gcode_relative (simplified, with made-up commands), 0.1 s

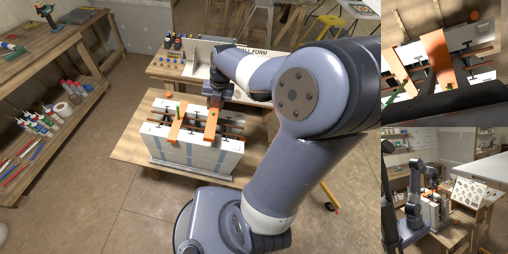R 449 166 428, 1 0 -100, 0 -100 0, 39. Base. Head 13 56. Camera 10 170 908, 55 12 -83, 22 -97 0

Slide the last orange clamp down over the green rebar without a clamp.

G91 G1 X0.6 Y0.9 Z-7.2 A0.0 B0.0 C0.0 S0.0
